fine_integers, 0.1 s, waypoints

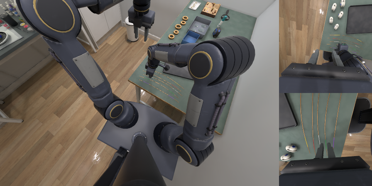R 395 106 866, 0 0 -100, -100 -3 0, 12. L 453 215 1096, 0 0 -100, 0 -100 0, 44. Camera 23 25 1457, 33 15 -93, 42 -91 0
39509,10633,86629,-22577,21830,37,1249,45260,21536,109605,31408,-24,-35,4423

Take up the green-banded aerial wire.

39419,10623,83555,-22582,21829,36,1249,45280,21545,109586,31412,-17,-9,4423
